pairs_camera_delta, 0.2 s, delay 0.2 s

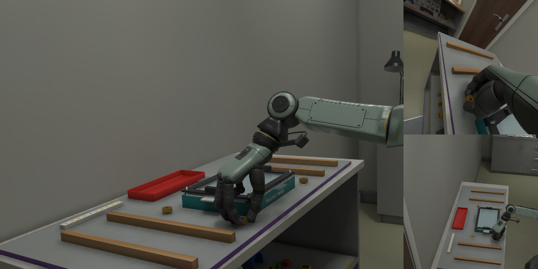R 94 185 1020, 6 99 14, -96 10 -25, 15, tips 20 39 149, 31 71 149, 8 75 150, -14 52 67. Base. Camera 370, -6 -99 -15

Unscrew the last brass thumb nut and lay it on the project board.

position x=+0 y=+0 z=+0 rotation rx=+0.0 ry=-0.1 rz=+0.0 grip=+1 thumb thumb_x=+0 thumb_y=-1 thumb_z=+0 index index_x=+0 index_y=+1 index_z=+0 middle middle_x=+0 middle_y=+1 middle_z=+0 ring ring_x=+0 ring_y=+0 ring_z=+0 | base forward=+0 left=+0 turn_left=+0.0
